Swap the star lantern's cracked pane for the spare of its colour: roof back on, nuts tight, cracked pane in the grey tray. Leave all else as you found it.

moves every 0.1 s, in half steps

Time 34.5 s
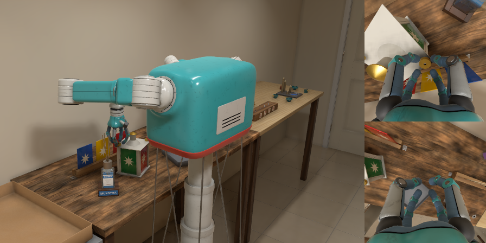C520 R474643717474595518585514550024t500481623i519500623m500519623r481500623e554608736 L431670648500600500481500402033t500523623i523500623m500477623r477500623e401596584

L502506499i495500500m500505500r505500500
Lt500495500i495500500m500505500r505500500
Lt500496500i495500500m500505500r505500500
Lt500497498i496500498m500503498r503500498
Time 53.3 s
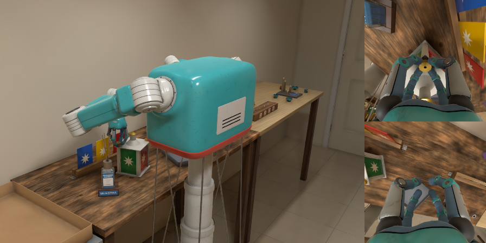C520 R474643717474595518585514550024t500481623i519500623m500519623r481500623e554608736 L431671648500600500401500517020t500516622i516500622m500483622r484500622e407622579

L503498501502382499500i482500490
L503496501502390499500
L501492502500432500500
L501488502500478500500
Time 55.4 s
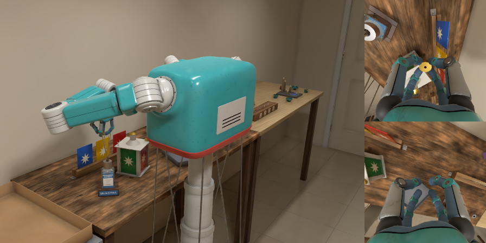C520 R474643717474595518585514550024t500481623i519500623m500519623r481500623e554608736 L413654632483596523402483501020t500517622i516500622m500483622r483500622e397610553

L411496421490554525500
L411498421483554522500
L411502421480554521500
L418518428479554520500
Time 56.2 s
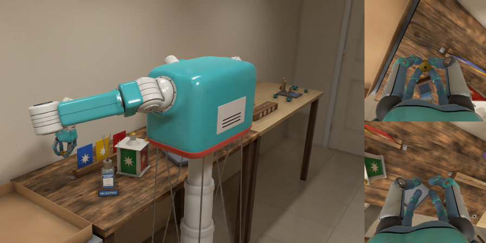C520 R474643717474595518585514550024t500481623i519500623m500519623r481500623e554608736 L381669605474595516443472577020t500517622i516500622m500484622r483500622e399601526

L493610497475556487500t500492496i486501493m500513494r513501494
L497604499474550481500t500490495i484501491m500515492r515501492
L498592501476546477500t500489494i482501490m500517491r517501491
L498574501484538482500i483501490r517501491
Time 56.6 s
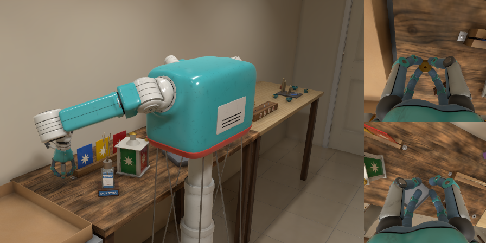C520 R474643717474595518585514550024t500481623i519500623m500519623r481500623e554608736 L381693604493600504475495597020t500517622i516500622m500484622r483500622e398611536

L500558500491528489500i483501491r517501491
L502544499495516496500t500491496i486501493m500514493r514501493
L502532499499508498500t500493497i489501495m500511495r511501495
L500520500i489501495r511501495
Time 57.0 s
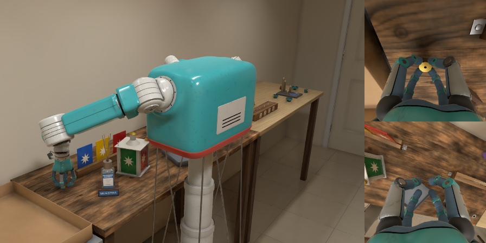C520 R474643717474595518585514550024t500481623i519500623m500519623r481500623e554608736 L381704604500600500489500599020t500517622i516500622m500484622r483500622e400617542

L500514500t500495497i491501496m500508496r509501496
L500506500t500498499i497500499m500503499r503500499
L502502499t500501500i501500500m500499500r499500500
Lt500502500i502500500m500498500r498500500
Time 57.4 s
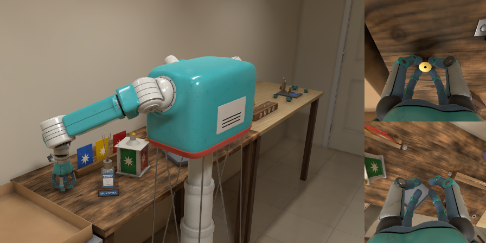C520 R474643717474595518585514550024t500481623i519500623m500519623r481500623e554608736 L381706605500600500490500599022t500518622i517500623m500482623r482500622e400619543

Lt500503500i503500500m500497500r497500500
Lt500503500i503500500m500497500r497500500
hold
L502494499t500502500i504500500m500497500r497500500
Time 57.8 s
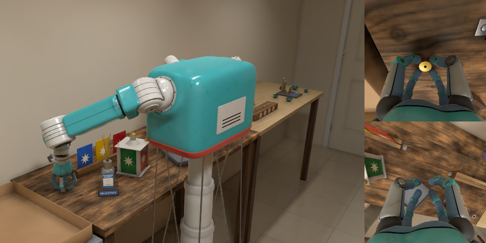C520 R474643717474595518585514550024t500481623i519500623m500519623r481500623e554608736 L381706604500600500490500599028t500521622i520500623m500479623r479500622e400619543

L502488499t500502500m500497500
L502480499500502500500t500502500r498500500
L502460499501508502500t500502501r498500501
L502440499503518505500
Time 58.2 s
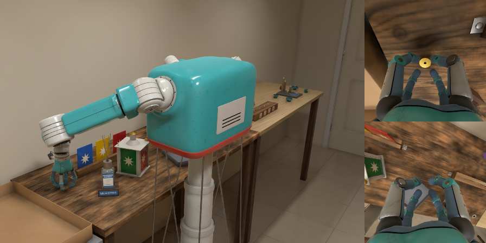C520 R474643717474595518585514550024t500481623i519500623m500519623r481500623e554608736 L381702604499600500492500600033t500523622i523500623m500477623r477500623e399616541

L502416499504538514500i501500500e484442470
L505400497506558525500
L506388499507574534500
L508382498506582536500
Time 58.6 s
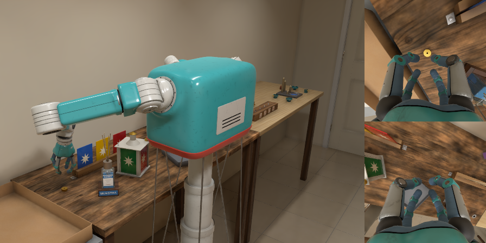C520 R474643717474595518585514550024t500481623i519500623m500519623r481500623e554608736 L381681605483598508533498594034t500524623i524500623m500476623r476500623e397602532

L514382503498584532500
L522390512489584523500
L542414530484586517500
L563440546484586512500
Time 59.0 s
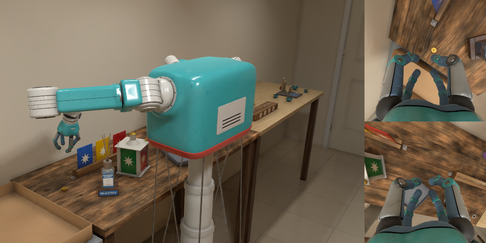C520 R474643717474595518585514550024t500481623i519500623m500519623r481500623e554608736 L386658608473595518583513554034t500524623i524500623m500476623r476500623e396588528

L583466559483584510500
L594486564486584511500e485498575
L599496568487586510500
L600496570488586512500
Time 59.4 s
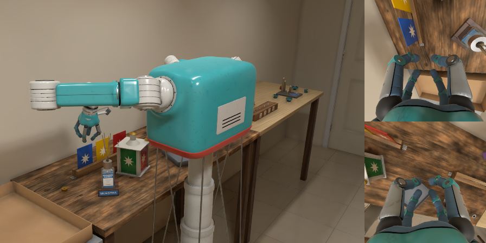C520 R474643717474595518585514550024t500481623i519500623m500519623r481500623e554608736 L405654623479595523597524491034t500524623i524500623m500476623r476500623e393587543

L600496570491584512500
L600496570492584514500
L597494570492586514500
L597492570492586514500
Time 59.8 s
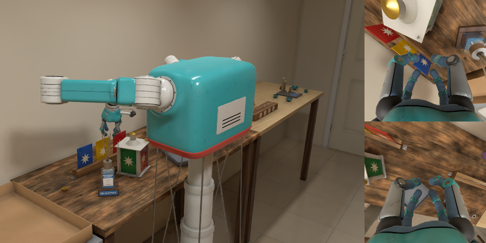C520 R474643717474595518585514550024t500481623i519500623m500519623r481500623e554608736 L427653639486595528568530433034t500524623i524500623m500476623r476500623e394588565

L598492571487586510500
L598492571479584508500
L591492571473582505500
L583494566466578502500
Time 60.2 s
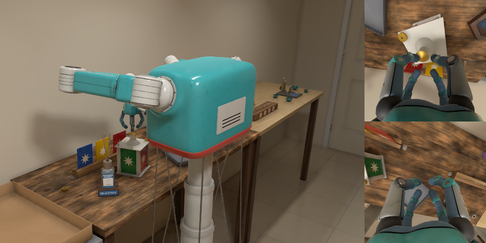C520 R474643717474595518585514550024t500481623i519500623m500519623r481500623e554608736 L448652654496598518511519402034t500524623i524500623m500476623r476500623e403585591

L571498555469564500500
L558506542478550499500
L537514526488534500500
L520518513496520500500
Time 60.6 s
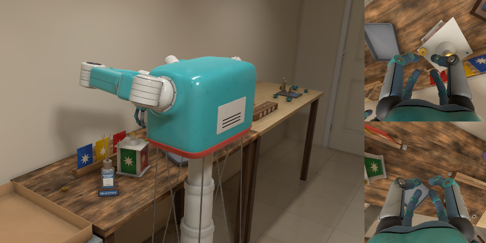C520 R475643717474595518585514550024t500481623i519500623m500519623r481500623e554608736 L461654664500600500473500404034t500524623i524500623m500476623r476500623e416585608

L509516504
L504512500500504500500
hold
hold
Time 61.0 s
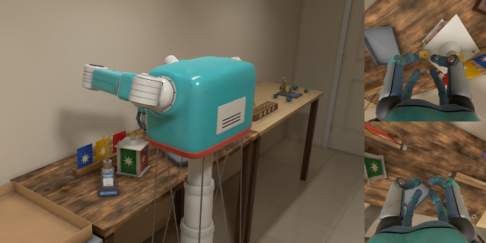C520 R474643717474595518585514550024t500481623i519500623m500519623r481500623e554608736 L463657664500600500468500405034t500524623i524500623m500476623r476500623e418587609

hold
L500508500500502500500
L500520500500506500500
L501536502500512500500
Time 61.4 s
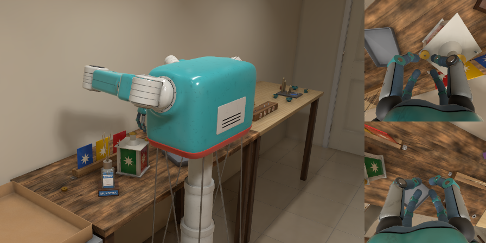C520 R474643717474595518585514550024t500481623i519500623m500519623r481500623e554608736 L462659664500600499466500406034t500524623i524500623m500476623r476500623e418589609

L501548502503514501500
L500546500503510501500
L500536500500506500500t500496500i496500500m500503500r505500500
L502522499t500495500m500504500
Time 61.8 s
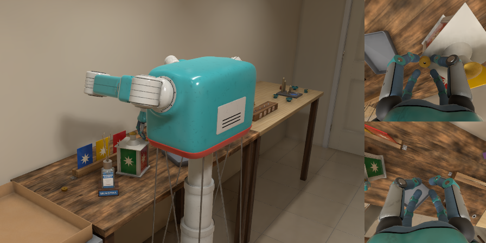C520 R474643717474595518585514550024t500481623i519500623m500519623r481500623e554608736 L462669665500600500459500409033t500523623i524500623m500477623r476500623e419595609

L502510499t500495500i495500500r506500500
Lt500495500i495500500m500504501r506500500
Lt500496500i495500500m500504500
Li499500500m500504500
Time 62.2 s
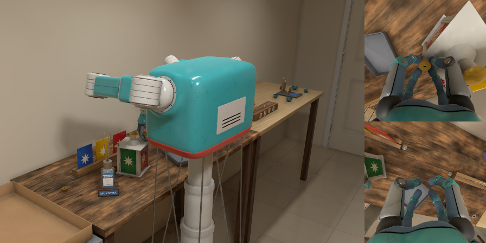C520 R474643717474595518585514550024t500481623i519500623m500519623r481500623e554608736 L462671665500600500459500409024t500518624i519500623m500481623r483500624e420596610

Lt500497498i495500498m500504498r505500497
L502498499500492500500t500492496i489500495m500510495r511500494
L502498499500450500500t500489494i484500492m500514493r515500492
L502496499500406500500t500491495i486500493m500512494r513500493
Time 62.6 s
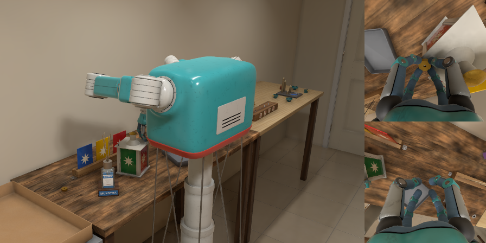C520 R474643717474595518585514550024t500481623i519500623m500519623r481500623e554608736 L462671665500600500474500403021t500517623i518500623m500483622r484500623e420596609

L502496499500386500500r512500494
L503496501500384500500
L503496501500382500500t500491496
L501496502501380497500i486500493m500512494r514500493
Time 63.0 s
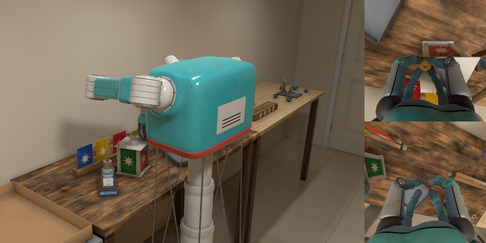C520 R474643717474595518585514550024t500481623i519500623m500519623r481500623e554608736 L462671664500600500557500418020t500517623i518500622m500483622r484500623e420598609

L501496502501382497500t500489495i484500492m500513493r516500492
L501496502500382500500t500487494i483500491m500515492r517500491
L501496502500380500500t500487493i482500490m500516492r518500490
L501496502500382500500
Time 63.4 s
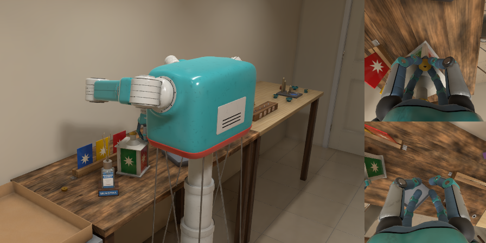C520 R474643717474595518585514550024t500481623i519500623m500519623r481500623e554608736 L463671665500600500600500493020t500516623i517500622m500483622r484500623e419600608

L500496500500382500500
L500496500500382500500
L498496501500382500500
L498496501499382498500
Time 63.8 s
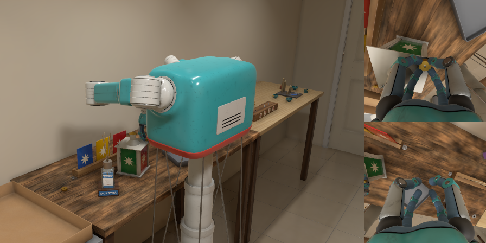C520 R474643717474595518585514550024t500481623i519500623m500519623r481500623e554608736 L463671665500600500575500566020t500516622i517500622m500483622r484500623e420603607

L499496498499382498500e500522493
L499496498500382500500
L501496497500380500500
L501496497500382500500
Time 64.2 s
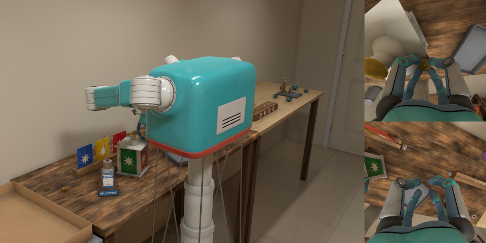C520 R474643717474595518585514550024t500481623i519500623m500519623r481500623e554608736 L462671665500600500484500599020t500516622i517500622m500483622r484500623e420608606

L501496497500382500500
L501496497499382498500e506530491
L501496497499382498500
L501496497499382498500t500490495i487501494m500512494r514501493
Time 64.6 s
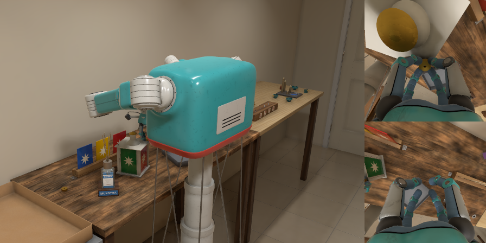C520 R474643717474595518585514550024t500481623i519500623m500519623r481500623e554608736 L462671665500600500413500549020t500516622i517500622m500483622r484500623e421614605

L501496497500382500500t500497499i495500498m500504498r505500498
L502496496500400500500t500501500i501500500m500499500r499500500
L502494496500482500500t500502500i502500500m500498500r498500500
L502490496498570501500t500503500i503500500m500497500r497500500
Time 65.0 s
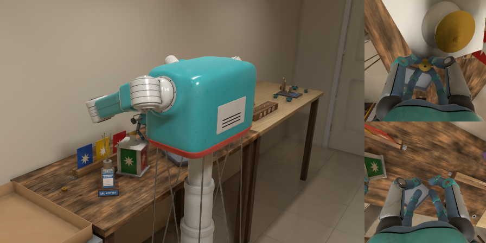C520 R474643717474595518585514550024t500481623i519500623m500519623r481500623e554608736 L462671665500600501400500494024t500518623i519500622m500481623r482500623e422617604

L502488499498610501500t500503500i503500500
L502490499500618500500i502500500r499500499
L501494497500618500500t500502500r497500500
L501496497501618502500i501500500m500498500
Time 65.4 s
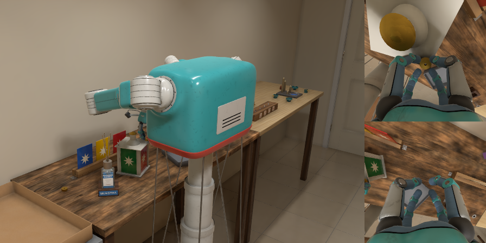C520 R474643717474595518585514550024t500481623i519500623m500519623r481500623e554608736 L462669665500600500431500572029t500521623i521500622m500479623r480500623e420610605

L502498499501618502500t500501500
L502498499500618500500t500501500i502500500
L500496500500618500500t500501500i501500501m500499501r499500500
L500496500501616502500i501500501
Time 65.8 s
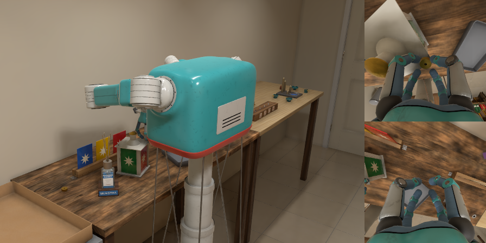C520 R474643717474595518585514550024t500481623i519500623m500519623r481500623e554608736 L462669665500600500513500599031t500522623i522500623m500478623r478500623e419605607

L502498499501616502500e498490501
L502498499500618500500
L501498497500618500500
L501496497501618502500
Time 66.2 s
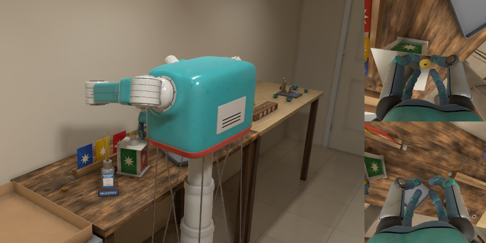C520 R474643717474595518585514550024t500481623i519500623m500519623r481500623e554608736 L462669665500600500579500561032t500523623i523500623m500477623r477500623e419602608

L502496499500618500500
L502498499500618500500
L502498499500618500500
L502496499501618502500
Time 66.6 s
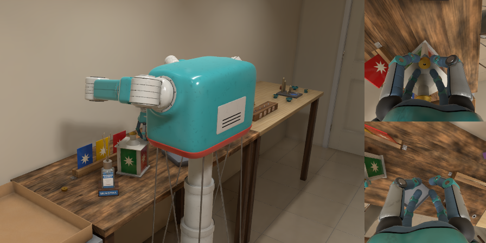C520 R474643717474595518585514550024t500481623i519500623m500519623r481500623e554608736 L462669665500600500594500466032t500523623i523500623m500477623r477500623e419598608

L502498499501618502500
L502498499500618500500
L500500500500618500500
L500504500500618500500t500496500i495500500m500505500r504500500
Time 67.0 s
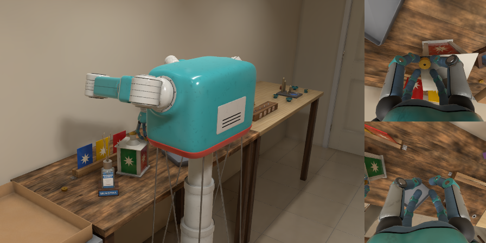C520 R474643717474595518585514550024t500481623i519500623m500519623r481500623e554608736 L462670665500600500532500405032t500523623i523500623m500477623r477500623e419596609

L502506499501620502500m500506500r505500500
L502504499501612502500t500496500i494500500
L502502499500568500500t500495500i495500499m500505499r505500500
L501500497500524500500t500498499i495500498m500505498r503500499
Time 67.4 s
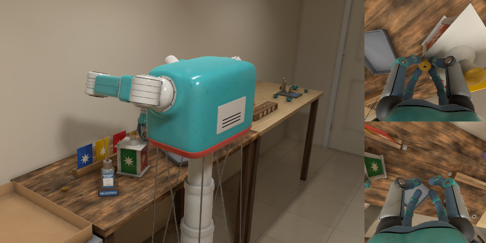C520 R474643717474595518585514550024t500481623i519500623m500519623r481500623e554608736 L462671665500600500460500408023t500518623i518500624m500481624r482500623e420595610

L501498497t500495497i490500495m500511495r509500496
Lt500493496i486500493m500515492r513500493
L501498497500490500500t500491495i484500491m500518490r515500491
L501496497500450500500t500490495i483500491m500519490r516500491
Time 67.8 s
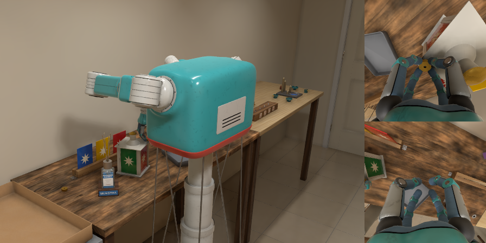C520 R474643717474595518585514550024t500481623i519500623m500519623r481500623e554608736 L462671665500600500461500408020t500516622i517500623m500483623r483500622e420595610

L501496497500406500500t500490495i482500490m500519490r517500491
L501496497499386498500
L501496497499382498500e496516493
L501496497500380500500
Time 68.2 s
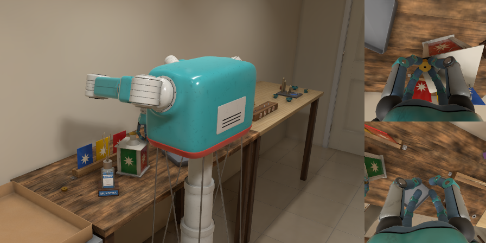C520 R474643717474595518585514550024t500481623i519500623m500519623r481500623e554608736 L462671665500600500536500407020t500516622i517500622m500483623r484500622e420597609

L501496497500380500500
L501496497499380498500
L501496497499380498500
L501496497500380500500
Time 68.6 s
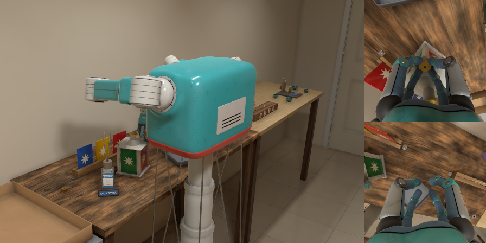C520 R474643717474595518585514550024t500481623i519500623m500519623r481500623e554608736 L462671665500600500596500471020t500516622i517500622m500483623r484500622e419600608

L501496497500380500500
L501496497499382498500
L501496497499382498500e500524493
L501496497500380500500
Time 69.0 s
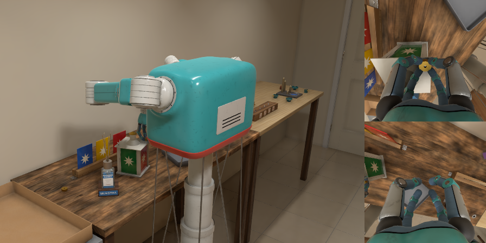C520 R474643717474595518585514550024t500481623i519500623m500519623r481500623e554608736 L462671665500600500583500556020t500517622i517500622m500484623r484500622e419603607

L501496497500380500500
L501496497499382498500
L501496497499382498500
L501496497500382500500
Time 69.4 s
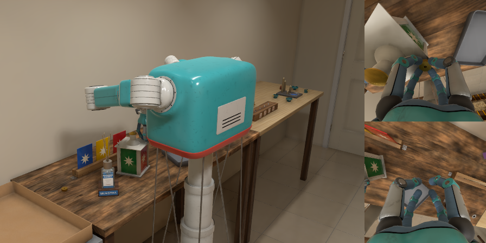C520 R474643717474595518585514550024t500481623i519500623m500519623r481500623e554608736 L462671665500600500506500600020t500517622i516500622m500484623r483500622e420608606

L501496497500382500500
L502496499500382500500
L502496499499382498500e507530493
L502496499499382498500
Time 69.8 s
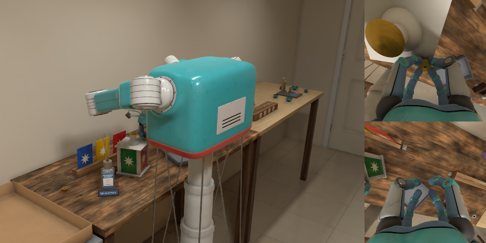C520 R474643717474595518585514550024t500481623i519500623m500519623r481500623e554608736 L462671665500600500426500567020t500517622i516500622m500484623r483500622e421613605

L502496499500382500500t500493497i489500495m500511495r510500495
L502496499500382500500t500498499i496500498m500504498r504500498
L502496499500398500500t500501500i501500500m500499500r499500500
L502494499500482500500t500502500i502500500m500498500r498500500
